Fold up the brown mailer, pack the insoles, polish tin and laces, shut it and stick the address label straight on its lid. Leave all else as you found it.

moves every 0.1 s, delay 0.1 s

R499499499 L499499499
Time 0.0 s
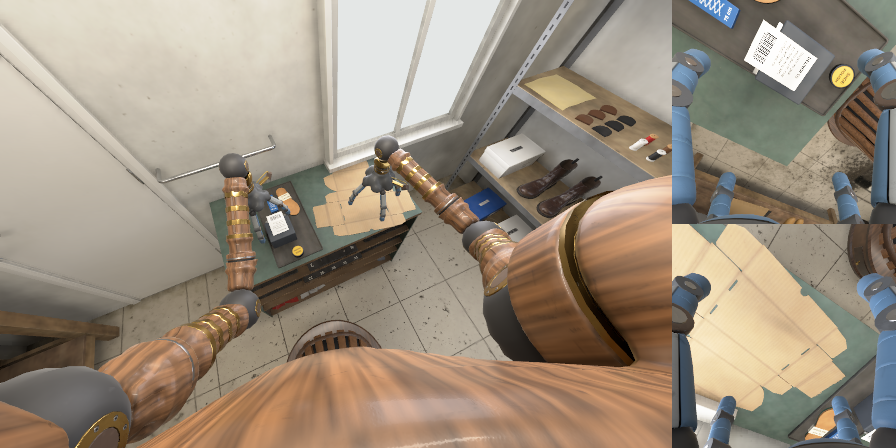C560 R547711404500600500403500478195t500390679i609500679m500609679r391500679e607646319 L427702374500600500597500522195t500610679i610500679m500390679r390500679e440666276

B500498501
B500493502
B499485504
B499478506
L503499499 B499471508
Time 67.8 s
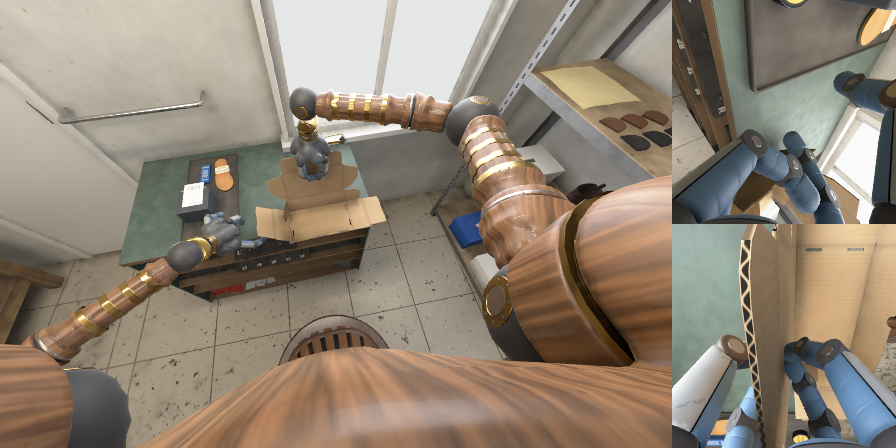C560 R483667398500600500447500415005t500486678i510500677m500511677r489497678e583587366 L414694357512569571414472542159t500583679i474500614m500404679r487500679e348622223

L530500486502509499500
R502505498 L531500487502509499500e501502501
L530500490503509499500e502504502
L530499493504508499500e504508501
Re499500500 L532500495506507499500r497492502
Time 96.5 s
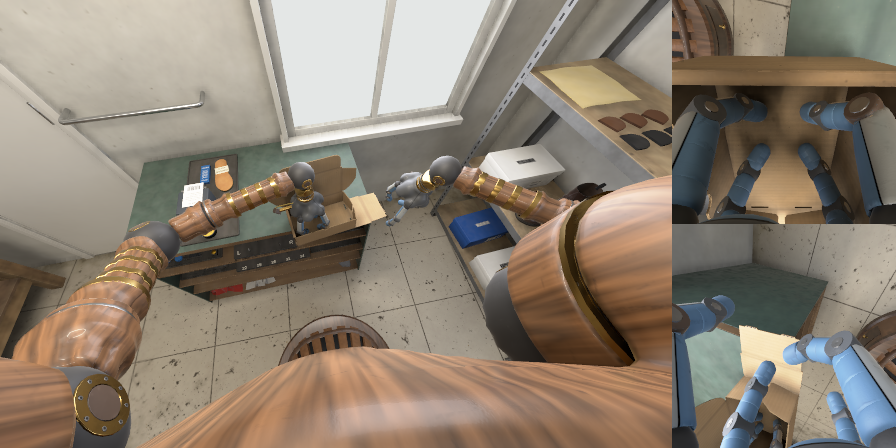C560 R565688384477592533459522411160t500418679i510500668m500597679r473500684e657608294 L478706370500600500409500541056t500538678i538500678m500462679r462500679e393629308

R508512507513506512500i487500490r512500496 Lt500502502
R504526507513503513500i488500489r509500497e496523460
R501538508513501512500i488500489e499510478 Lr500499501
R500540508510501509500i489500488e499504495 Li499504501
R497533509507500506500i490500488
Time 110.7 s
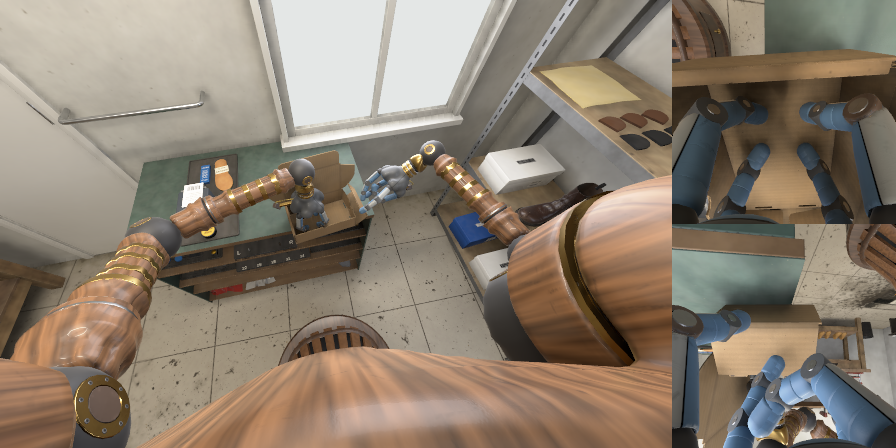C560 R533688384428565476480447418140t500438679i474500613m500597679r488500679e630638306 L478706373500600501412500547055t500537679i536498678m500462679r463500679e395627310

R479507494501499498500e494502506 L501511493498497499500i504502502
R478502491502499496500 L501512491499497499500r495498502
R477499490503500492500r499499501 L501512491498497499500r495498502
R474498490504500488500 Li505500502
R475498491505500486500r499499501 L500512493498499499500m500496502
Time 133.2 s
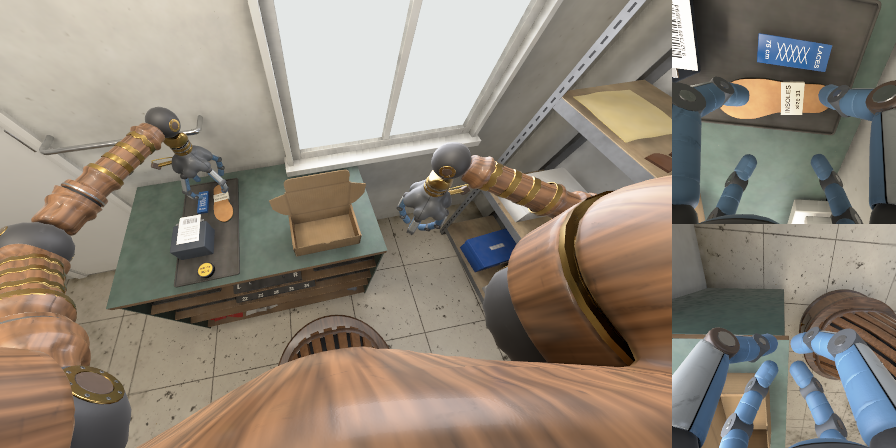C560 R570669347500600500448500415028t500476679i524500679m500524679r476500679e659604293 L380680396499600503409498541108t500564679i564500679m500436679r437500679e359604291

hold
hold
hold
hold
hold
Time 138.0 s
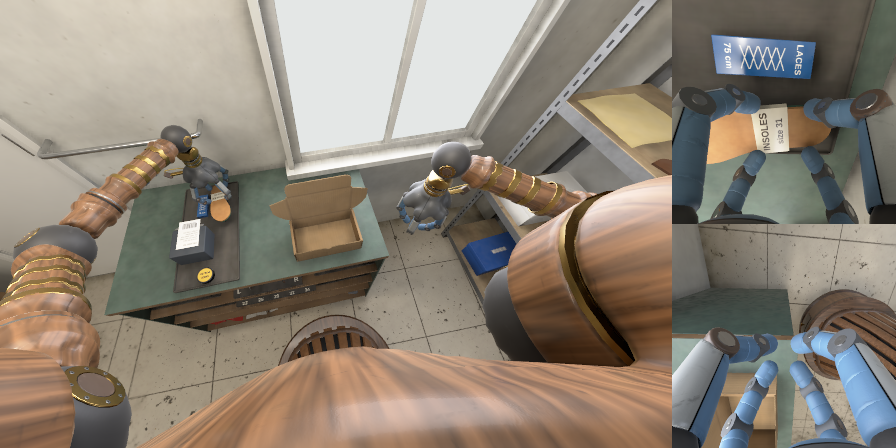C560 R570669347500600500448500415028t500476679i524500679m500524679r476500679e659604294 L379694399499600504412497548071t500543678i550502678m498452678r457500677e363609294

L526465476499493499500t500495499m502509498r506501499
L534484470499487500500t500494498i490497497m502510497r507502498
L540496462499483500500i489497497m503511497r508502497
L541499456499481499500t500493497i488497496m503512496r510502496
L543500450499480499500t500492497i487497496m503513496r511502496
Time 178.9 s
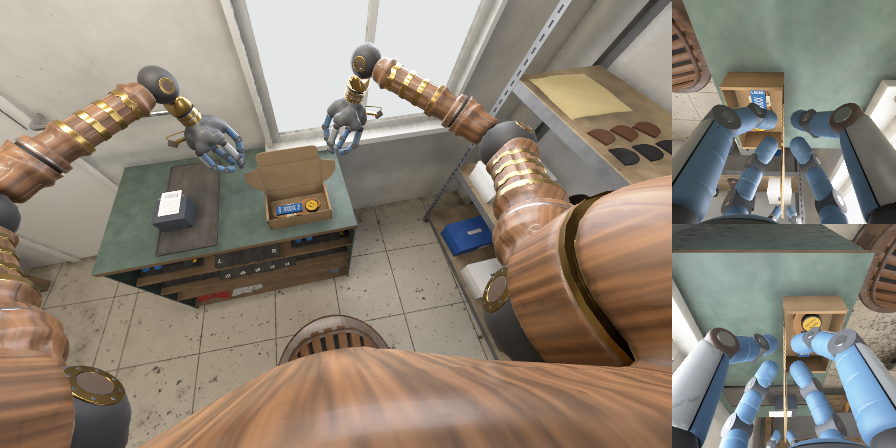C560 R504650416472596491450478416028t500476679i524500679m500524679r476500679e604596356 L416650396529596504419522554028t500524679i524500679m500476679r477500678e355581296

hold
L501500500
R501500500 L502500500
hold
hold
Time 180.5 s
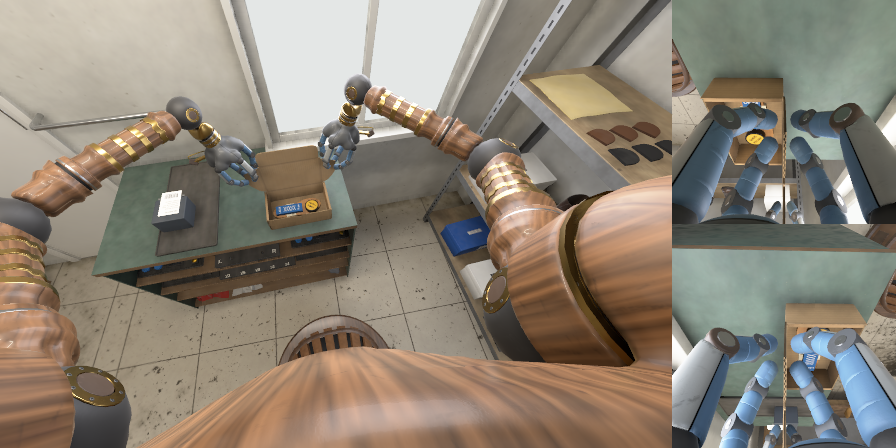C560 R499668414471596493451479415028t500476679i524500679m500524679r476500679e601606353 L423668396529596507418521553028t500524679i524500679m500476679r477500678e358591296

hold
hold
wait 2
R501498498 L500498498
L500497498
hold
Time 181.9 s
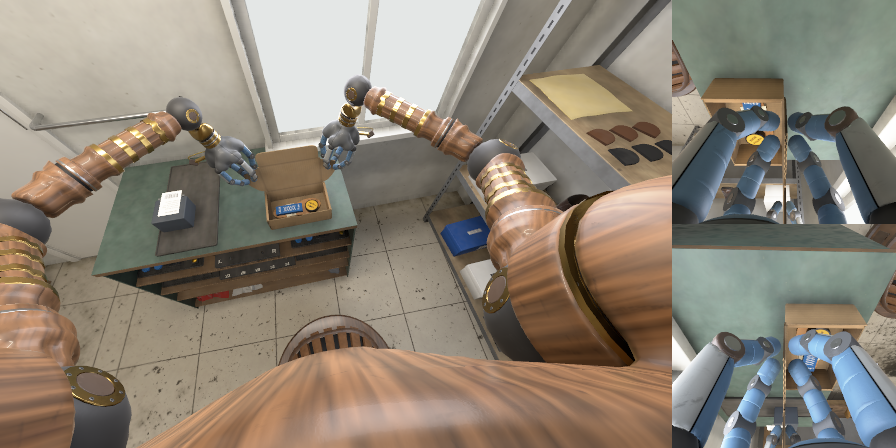C560 R500668414471596493451479415019t500482679i520500679m500520680r481500679e602606353 L423668396529596507418521553019t500519679i520500679m500480679r480500679e358591296

Rt500506500i495500500m500494500r506500500 Lt500495500i494500500m500506500r506500500
Rt500505500i495500500m500494500r506500500 Lt500495500i494500499m500506499r507500499
Rt500500499i499500499m500499499r506500499 Lt500499500i493500499m500507499r507500499
Rt500504498i495500497m500495497r505500497 Lt500497498i495500497m500505497r505500497
Rt500508495i490499494m499489493r510500493 Lt500493495i490500493m500510493r510499493
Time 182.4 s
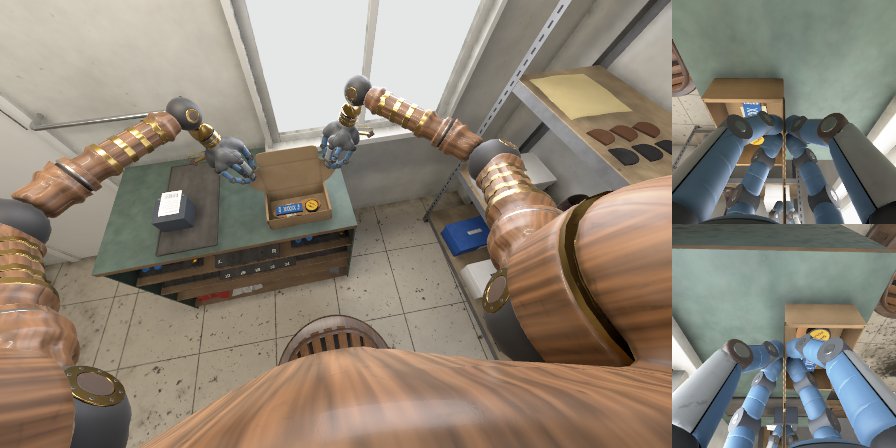C560 R500668414471596493451479415008t500487680i515500680m500515680r487500680e602606353 L422668396529596507418521553008t500514680i514500680m500487680r486500680e358591296

Rt500512494i485499492m499484491r514500491 Lt500489493i485500490m500515490r515499490
Rt500511494i485499492m499484491r515500491 Li485500491
Rr515500491 Lt500491495i485501492
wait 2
R501499495500509500500e504501498 L502499495500491500500
R501499491501518500500 L503499491501482500500
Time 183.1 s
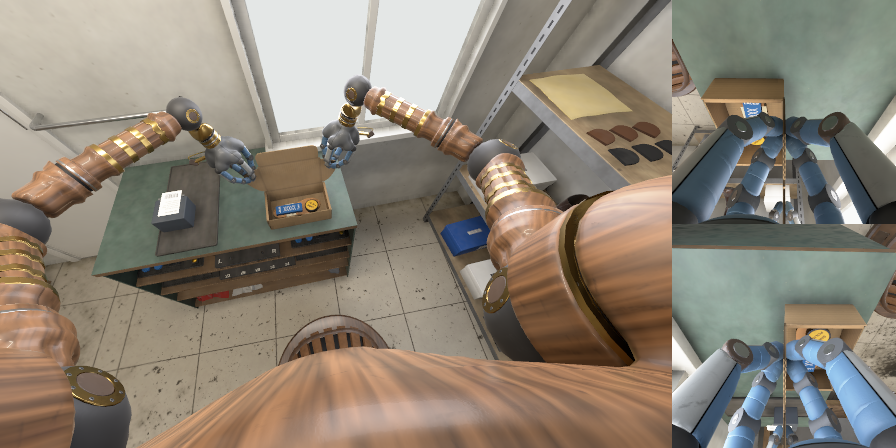C560 R500668414471596493451479415004t500489679i513501678m501513679r489500679e602606353 L423668396529596507418521553005t500513678i512500679m500488679r488501678e358591296

R501499488501524500500 L505499489501476500500
R500500487501527501500 L506499488501472500500e493502489
R499501487501529501500 L508500488501471500500
R497500487501529501500m497485492 L509499489501471500500m497514492r512499493
R495500486500529501500 L511500490501471499500
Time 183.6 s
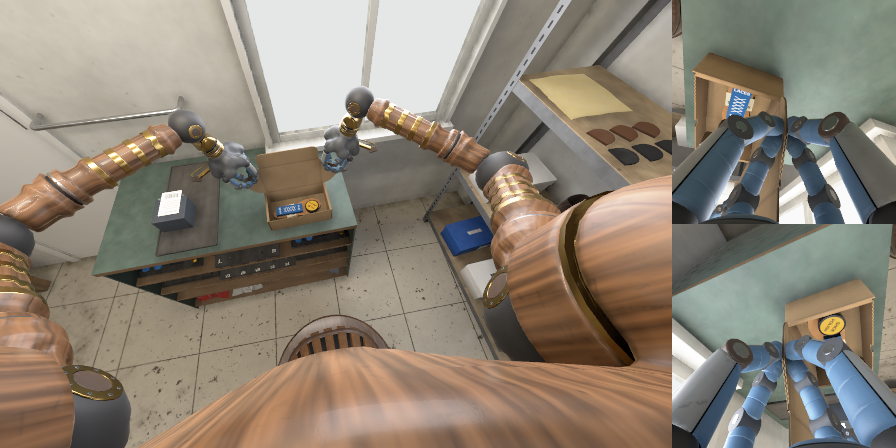C560 R500668409471595508419480445005t500489679i513500678m502513679r489500678e608612347 L424668391522595520403520512006t500513678i512501679m502488678r489501678e353592289

R494501487500529501500e495513495 L512500491501471499500
R492501488501529501500m496486492 L512500492501471499500
R491501488501529502500 L513500494501471499500
R490501489501529502500 L514500495501471499500e511512510
R489501491501529501500 L514500497502471499500
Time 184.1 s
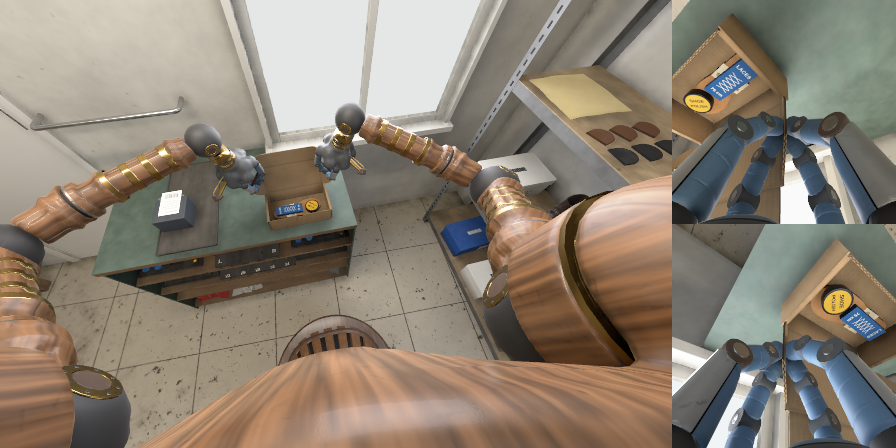C560 R497668404478595524402479496004t500489679i513500678m501513679r489500679e606620344 L430668387509595531411521460005t500513678i512500679m501488678r488501678e354598288

R488501492500529501500 L515500498502471499500
R486501493501529502500 L515500500501471499500
R488501493503527502500e475513501 L514501499503473499500
R492503491506523503500t500511494i487498493m496486492e483513496 L511502496506477500500i486502491r513497492
R499509485513514505500e502521482 L508508487514486503500e504517493
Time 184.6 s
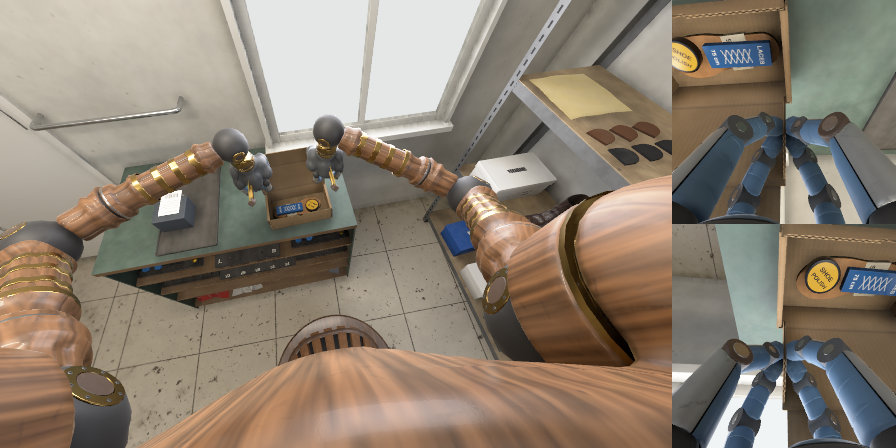C560 R492668400492593536417474550004t500489679i513501678m500513679r489500679e593630342 L436668387492593536449527418005t500513678i512500679m500488678r488501678e363608294

R504515477521505505500e519528468 L507514478521495505500e493514481
R506519475524500505500e527527463 L506518475524500506500e491517474
R506521479524497504500 L505521478523502507500e494521474
R505522483523496503500 L504522482522504507500e497522475
R505522486521495502500i487497492r515499491 L502522485520505508500e498519478
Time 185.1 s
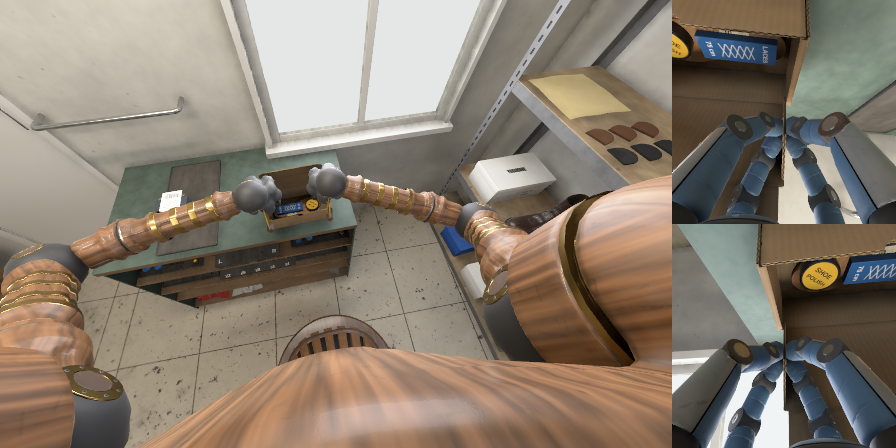C560 R493675392487574566424450542004t500489679i513501678m501513679r489500679e603640329 L439675379482574564451550428005t500513678i512500678m501488678r488501678e360616285

R505518489517495501500 L500519488516505508500
R503511494509496500500 L500511493508503505500m497514492r512497494
hold
hold
Ri488496493r515500491
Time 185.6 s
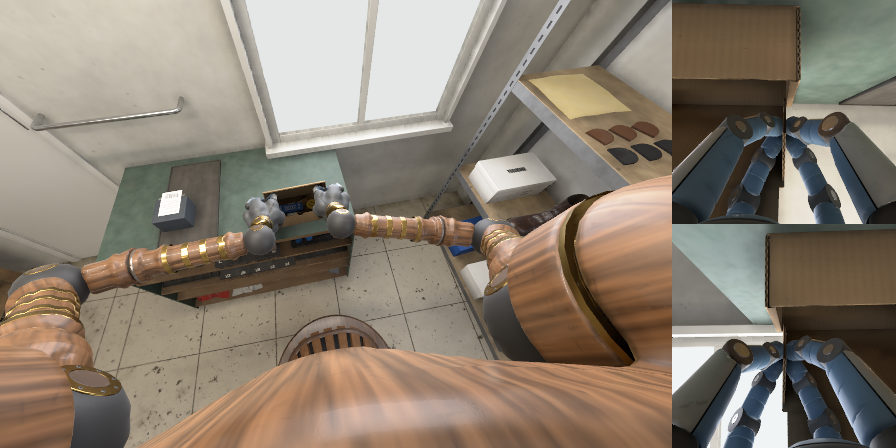C560 R494681388481556581423440523004t500489679i513501678m500513679r489499679e611643320 L439681375480556581442560444005t500513678i512500678m501488678r488501678e360621278

R500501499500500499500t500507496i492497496m498491495r510500495 L500501500
R502501499500498498500t500502499i498499499m499498499r502500499
R503502500500496496500t500499500i501500500m500501500r499500500
R503502500501495496500t500499500i501500500m500501500r499500500
R503502500501495497500t500498500i502500500m500502500r498500500
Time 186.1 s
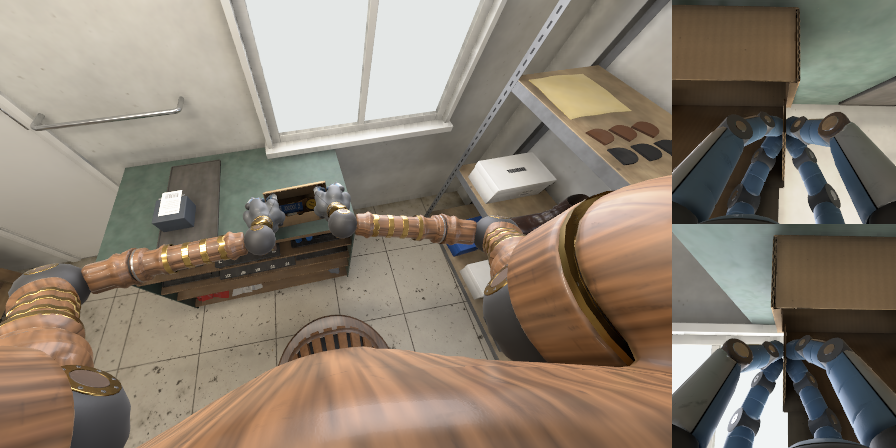C560 R495682388480556581420443519007t500488679i514501679m501514679r487499679e613641321 L439681375480556580442559444005t500513678i512500678m501488678r488501678e360622278

R502501501500497498500t500498499i503499499m500502499r498500499
Rt500492499i508499499m499507499r493500499
Rt500485500i514499500m499512500r488500500
R501497496t500488500i512499501r488500500
R503491487i506499501m500507501 Lt501490494i486503491r512496493
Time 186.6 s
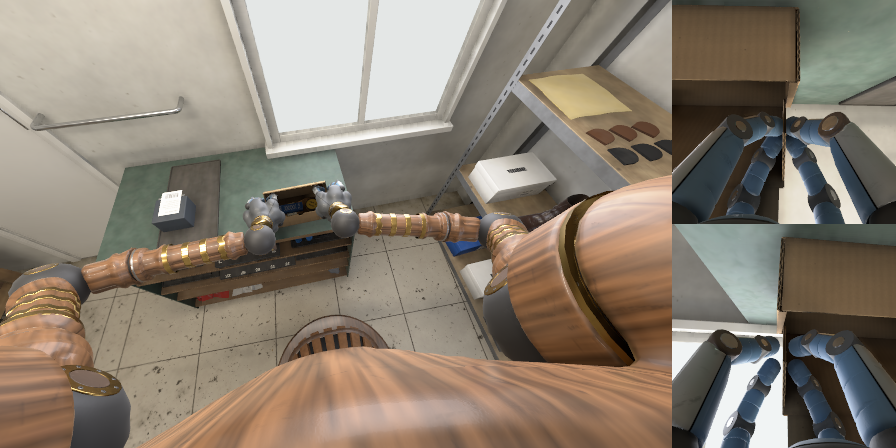C560 R496682388478556580418445516030t500474679i525501678m500524679r477499678e615639322 L439681375480556580442559444005t500513678i512500678m501488678r488501678e360621278

R506486480t500499500
R507484477
R506483476
R504483471500501500500
R500481468500502501500
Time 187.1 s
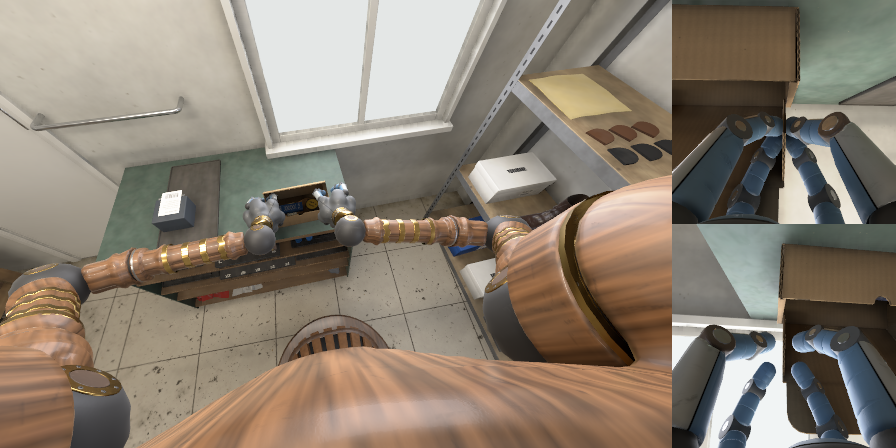C560 R499675377478556580418445516034t500473679i527500678m500527679r473499678e618638320 L439681375480556580442559444005t500513678i512500678m501488678r488501678e360621278

R495478470500502502500
R489475476500502502500e481511503
R482474485500502501500e471513508
R475474494501502501500e463515509
R468474500502502501500e456516510
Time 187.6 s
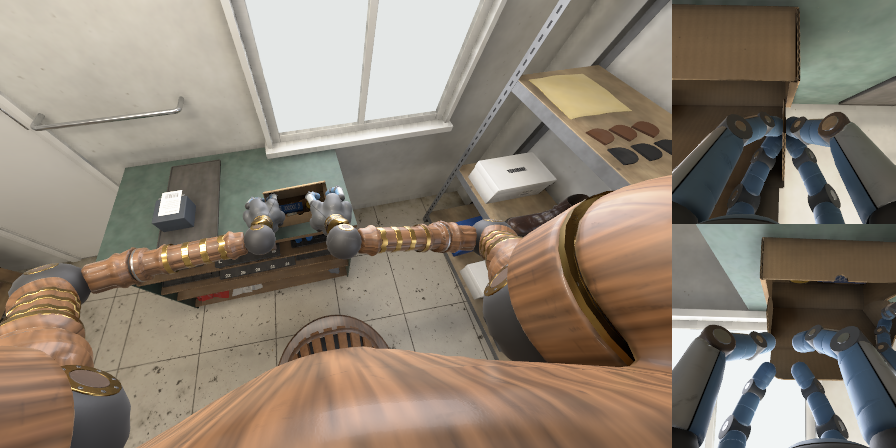C560 R493662365479556580420443519034t500473679i527500678m500527679r473499678e610643320 L439681375480556580442559444005t500513678i512500678m501488678r488501678e360622278

R464475505502501502500e453514511
R464478510502501502500e455510512
R470483511e463505511 Lt501490495i486504492
R484491506
hold
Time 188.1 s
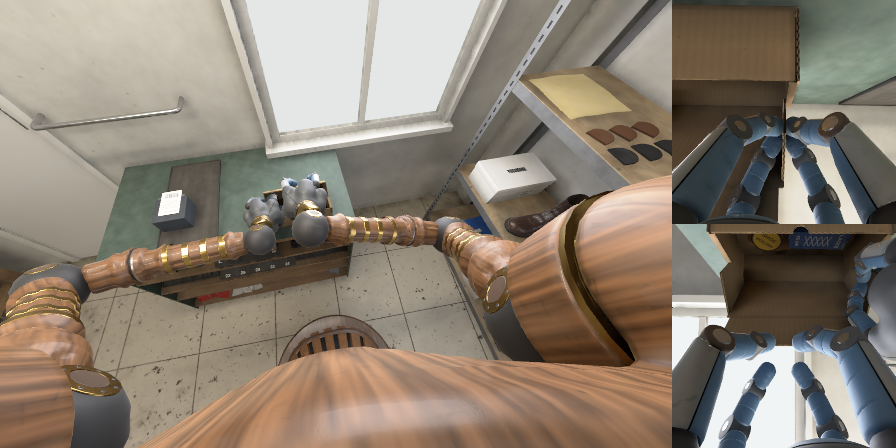C560 R476651369480554582422441520034t500473679i527500678m500527679r473499678e587650326 L439681375480556580442559444005t500513678i512500678m501488678r488500678e360621278

R502498500
hold
Lt501490494m496514492
R500502501
R499510507502500501500
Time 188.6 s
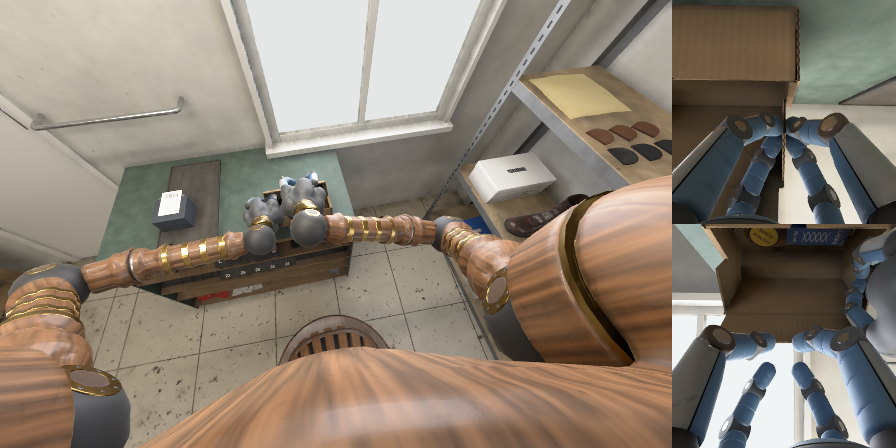C560 R475650369479553582422440519034t500473679i527500678m500527679r473499678e586650326 L439681375480556580442559444005t500512678i512500679m501488678r488500678e360621278

R498516512503501501500
R498516512503500501500
R498512510503500501500 Lt501490494r511496493
R500509507 Lt501490494
R501505504501500500500 Lt501490494
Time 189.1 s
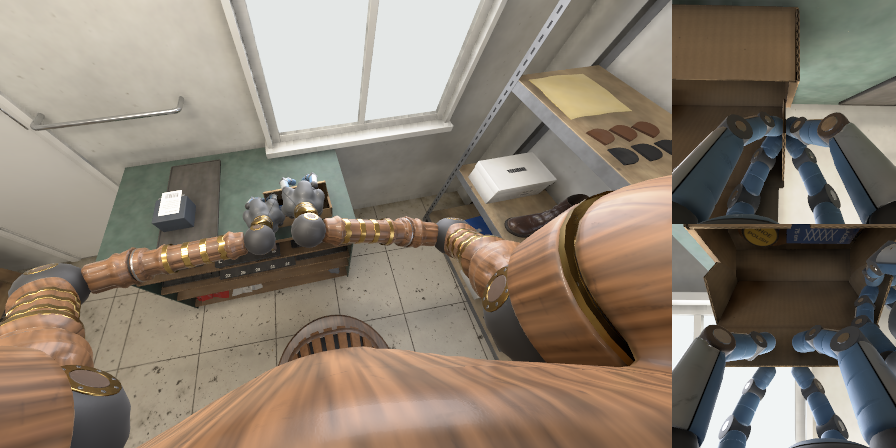C560 R474657375479549585423438517034t500473679i527500678m500527679r473499678e588650325 L439681375480556580442559444005t500512678i512500678m501488678r488500678e360621278

R500502501 Lt501490494i486505491
R500500499 Lt501490494
Lt501490494
Lt501490494
Rt500504500i497500500m500496500r503501500 Lt501490494
Rt500505500i496500500m500495500r504501500 Lt501490494
Rt500505500i496500500m500494500 Lt501490494
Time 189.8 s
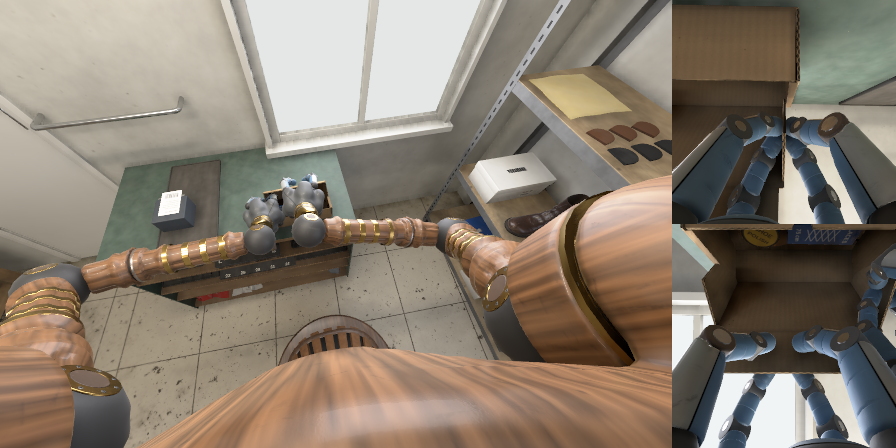C560 R474659376479548585423438516033t500474679i526500679m500526679r473500678e589650325 L439681375480556580442559444004t500512678i512500678m501488678r488500678e360621278

Rt500505500i495500500m500494500r504500500 Lt501490494r511495494
Rt500505500i496500500m500494500r504500500 Lt501490494
Rt500505500i495500500m500494499r504500500 Lt502490494
Rt500505500i495500500m500494499r505500500 Lt502490494
Rt500505500i495500500m500494500r505500500 Lt502490494
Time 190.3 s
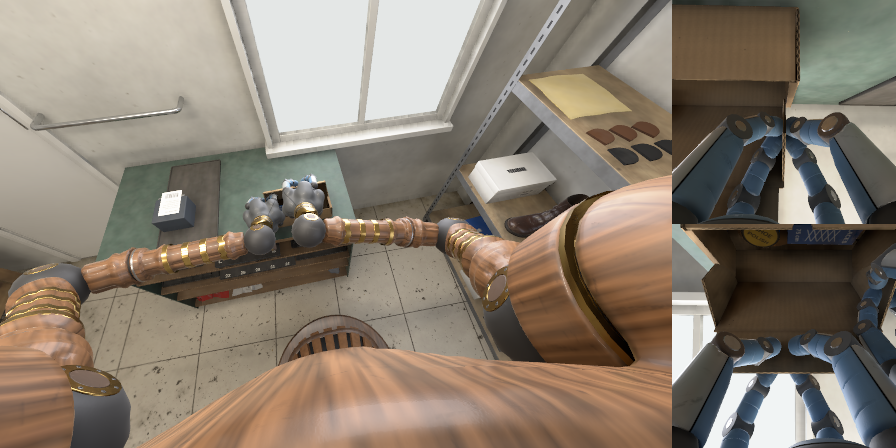C560 R474659376479548585423438516016t500482679i520500679m500518679r479500679e589650325 L439681375480556580442559444005t500512678i512500678m501488678r488500678e360621278

Rt500505500i495500500m500499500r505500500 Lt502490494
Rt500505500i495500500r505500500 Lt502490494
Rt500500499i495500500r505500500 Lt502490494i486505492
Rt500499499i494500500r500500499 Lt502490494
Rt500503498i498500498m501496498r503499498 Lt502490494
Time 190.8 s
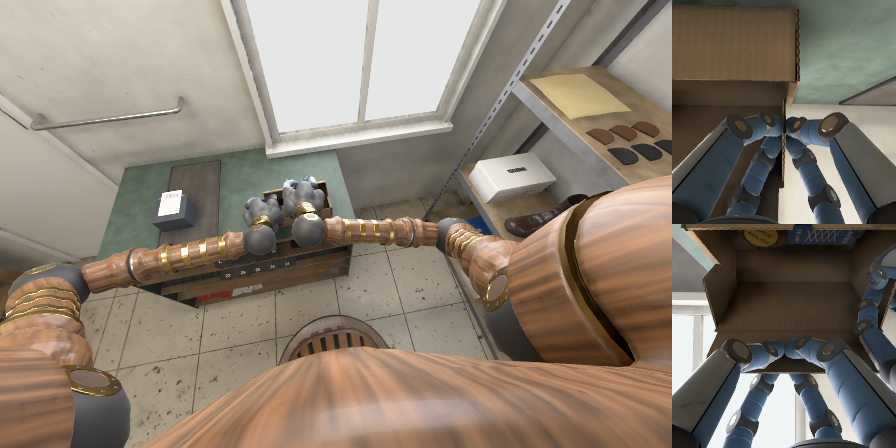C560 R474658376479548585423438516010t500487680i514500680m499517680r484501680e589650325 L439681375480556580442559444005t500512678i512500678m501488678r488500678e360621278

Rt500509497i491500495m501490495r510499495 Lt502490494
Rt500513494i485501490m501483491r517499491 Lt502490494
Rt500514493i481501488m501481489r520499489 Lt502490494
Rr518499489 Lt502490494
Lt502490494
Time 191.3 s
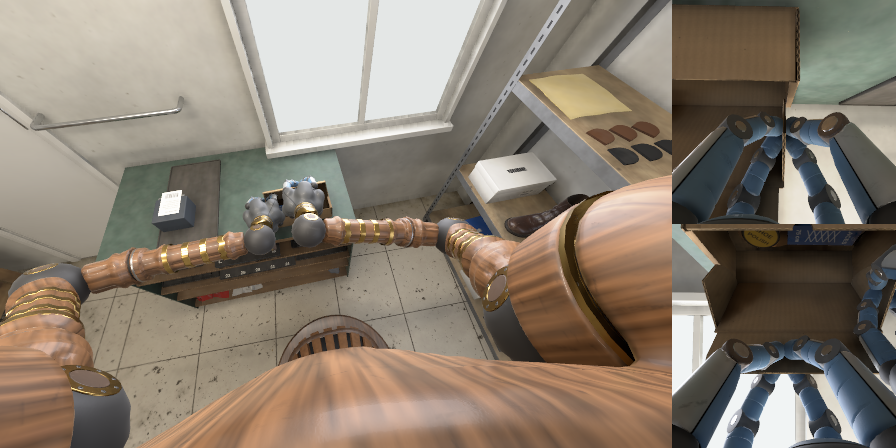C560 R474659376479549585423438516005t500489679i512500679m499514679r486501679e589650325 L439681375480556580442559444005t500512678i512500678m501488678r488500678e360621278

Lt502490494
Ri483500490 Lt502490494
Lt502490494m496514491
L501501499500501500500t501493496i491504494m497510494r507497496
L500502497499502502500t500498499i498501499m499502499r502499499
L500502496499503503500t500501500i501500500m500499500r499500500
L500503495499504504500t500502500i501501500m500499500r499500500
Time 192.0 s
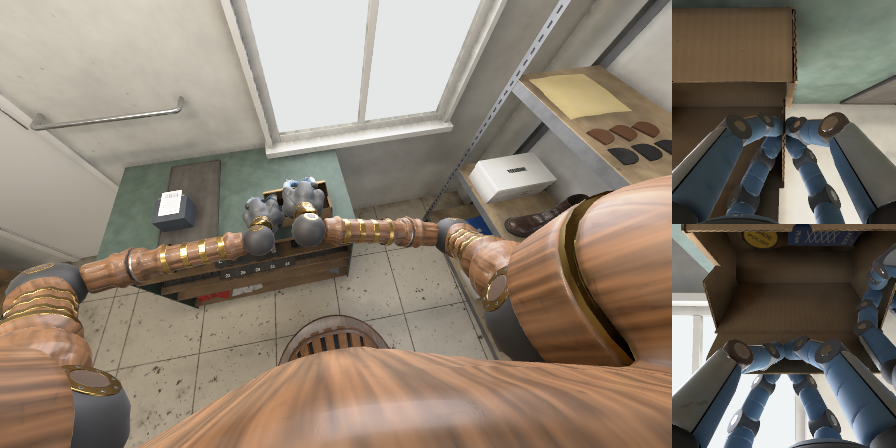C560 R474659376479549585423438517005t500489679i512499679m499514679r486502679e589650325 L439681374480556581440558445006t500513678i513499679m500487679r487500678e360621278

Ri483501490m503483490r517498490 L500503496499504503500t500503500i502501500m500499500r498500500
L501501497499502502500t500503500i503501500m500499500r498500500
Lt500507500i508501500m500493499r493500499
L501499499t500507500i510501499m500492499r491500499
L501497497i507501500m500493500r493500500
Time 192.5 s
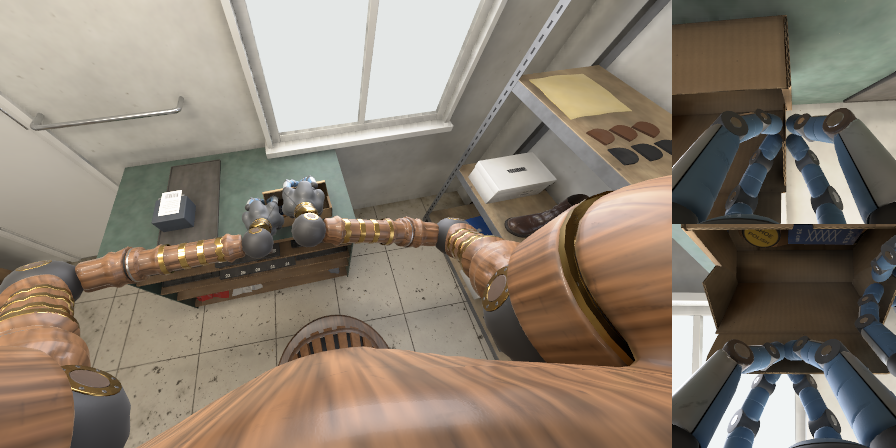C560 R474658376479549585423438516004t500490679i512500679m499514679r486502679e589650325 L439682373482556581435555447016t500519678i518500678m500483678r482500678e358619278

L503491488r496500501
L505485479i501500501
L505483476t500500501e496496496
L502482476e494494495
Rt501513492i483501489m504483490r517497490 L493479473r501500500e487489488
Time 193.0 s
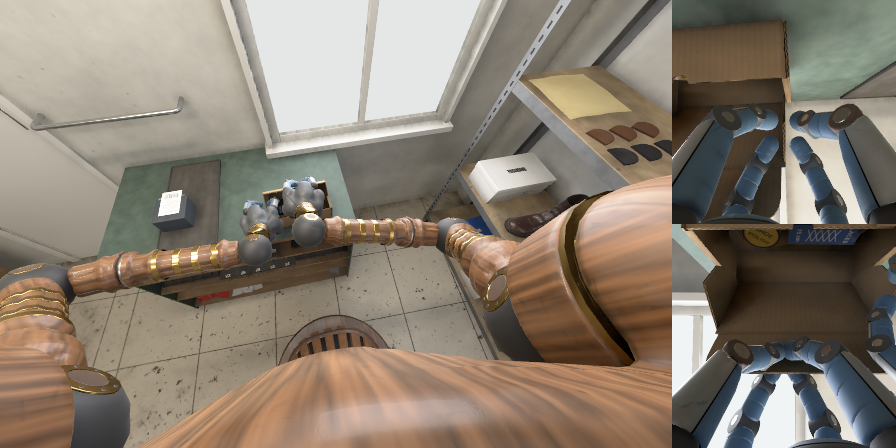C560 R474659376479548585423438516004t500490679i512500679m499514679r486502679e589650325 L441676364482556581435555447025t500523679i523500679m500478679r477500679e357618276

L482478473499498498500e481485478
L472481482494492491500e479486470
Ri484501491 L468486492490487485500e482490467
L467490502487484481500e486494469
L469493510486483480500e491496479
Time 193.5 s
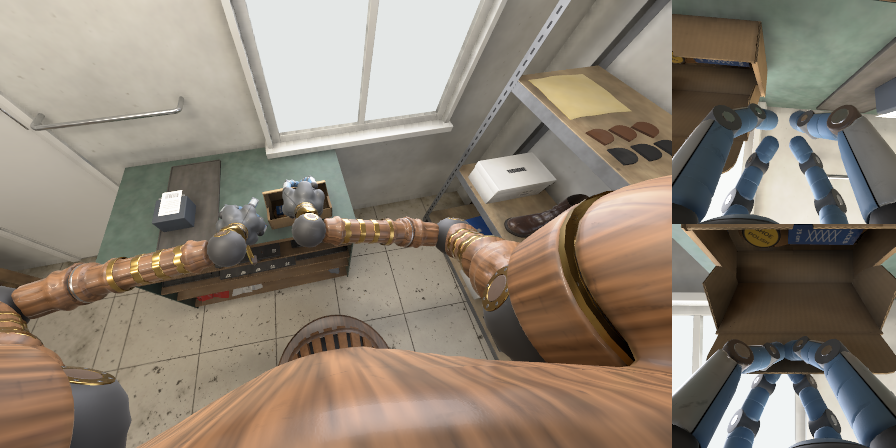C560 R474659376479548585423438516004t500490679i512500679m499514679r487502679e589650325 L428668355481567572453558434025t500522679i523500679m500478679r477500679e348612264

L474496518484485483500
L481498521485489488500
L492499513491494494500
hold
L501499498
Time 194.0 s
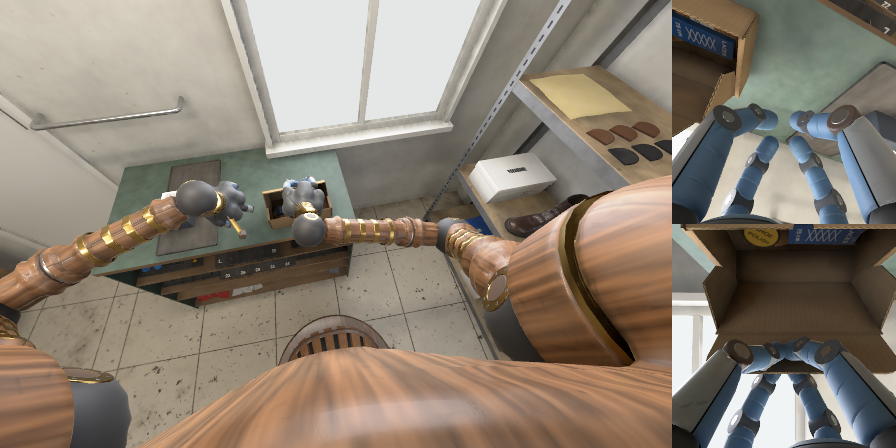C560 R474659376479549585423438516004t500490678i512500679m499514679r487502679e589650324 L418667362486585551482548414025t500522679i523500679m500478679r477500679e346609261

hold
hold
hold
L502500499
hold
L502499499
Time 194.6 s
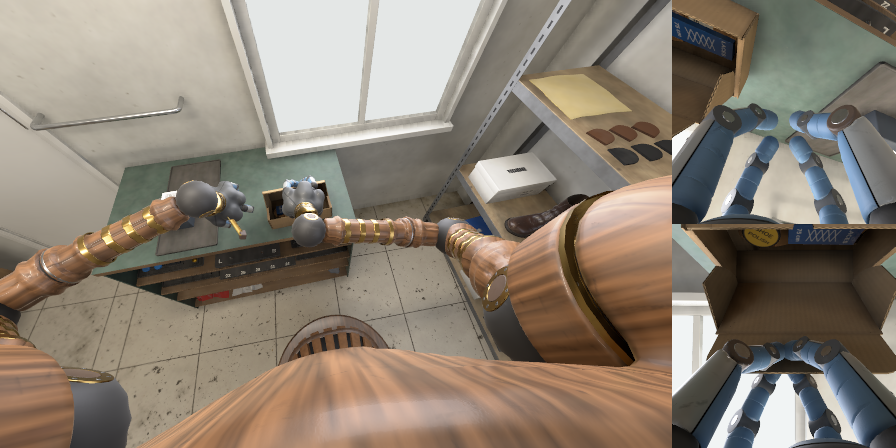C560 R474659376479549585423438516004t500490679i512500679m499514679r487502679e589650325 L418667362486585551481548415025t500522679i523500679m500478679r477500679e346609261

hold
hold
L491505524492497497500
Rt501513492i485501491m505483490r516497490 L481511548484495493500e511488542
L480513556482494492500e515485550
Rt501513492i483500489 L483512552483494493500e519489549
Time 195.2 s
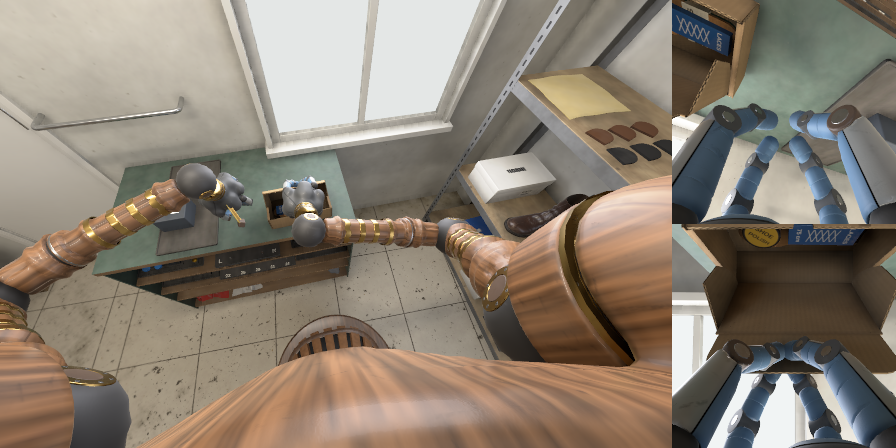C560 R474658376479548585423438516004t500490678i512500679m499514679r487502678e589650325 L414670372489591540487539409025t500522679i523500679m500478679r478500679e348607270

L488513549486492493500e525494549
L492515548489487494500e531499549
R502501497502500501500 L498518548491482495500e538502550
R503505494505500501500 L508521548493479496500e544504550
R504509491508500502500 L517523547495478497500e550505549
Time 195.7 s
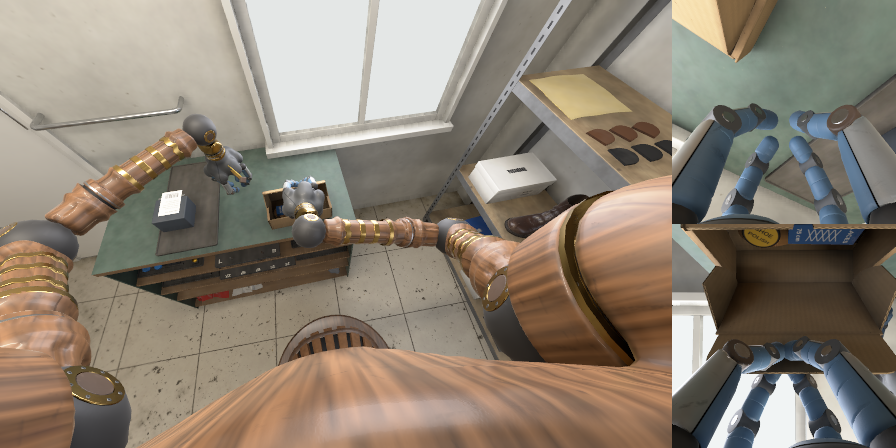C560 R474659375479548585423438516004t500490678i512500679m499514679r487502678e589650324 L408679398496599513511513401025t500522679i523500679m500478679r478500679e363604296

R504512488511500503500t501513492r515497491 L523524541496478498500e553505545
R504515487512500503500 L528523535496478498500e555503541
R504517486513500503500 L533522529497478499500
R504519486514500503500 L541523519498476500500
R504522486514500503500 L549524509500474500500
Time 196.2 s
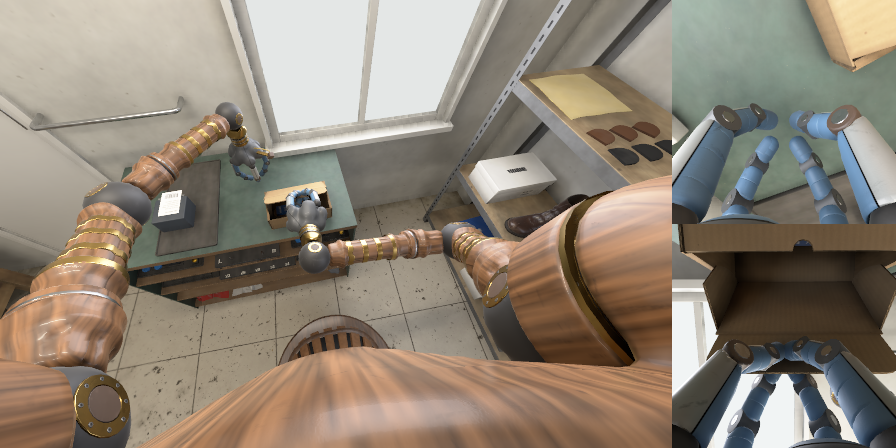C560 R475665369477529593427432504004t500490678i512500679m499514679r487502678e593650321 L420692420500600501550501414025t500522679i523500679m500478679r478500679e391606320

R504523487514500503500 L556523502501473500500e541512512
R503522489514500503500 L556520498501475501500e538510510
R502520491512500503500 L549515496501482501500e532509507
R501516493508500502500 L538511495501489500500e523508504
R500507496504500501500 L526506494501495500500e514505502
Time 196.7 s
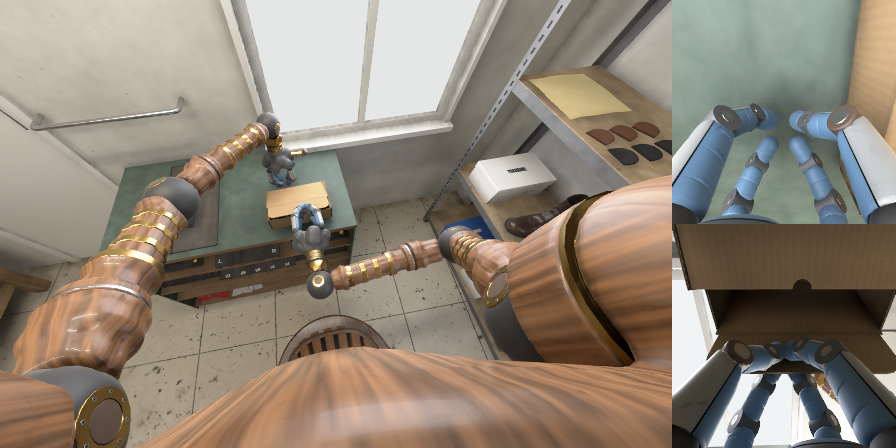C560 R476676364476504597431429486004t500490678i512500679m499514679r487502678e592653318 L448704422500600499583500444025t500522679i523500679m500478679r478500679e411611327

L517504492
R500499499 L509502491
L503501492500500499500
L500500495
hold
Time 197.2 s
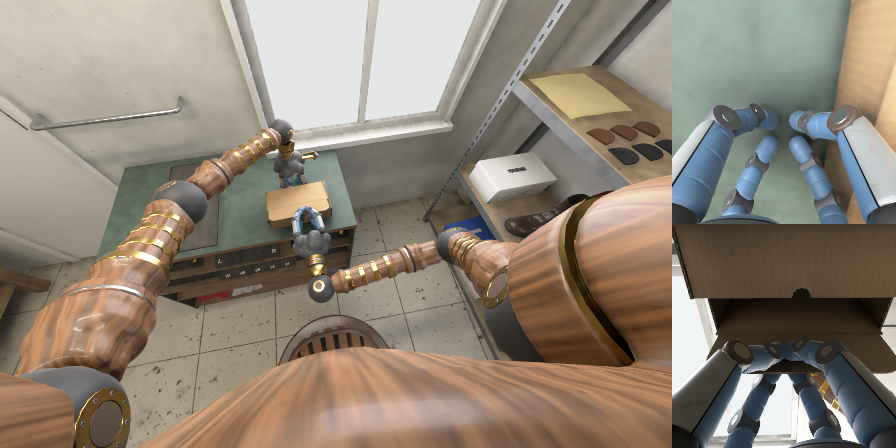C560 R477678363476500597432429483004t500490678i511500679m499514679r487502678e592653318 L457706419500600500586500448025t500522679i523500679m500478679r478500679e413614326

hold
hold
Rt501514491m504484490r515496491 Lt500501499
L498498498
hold
hold
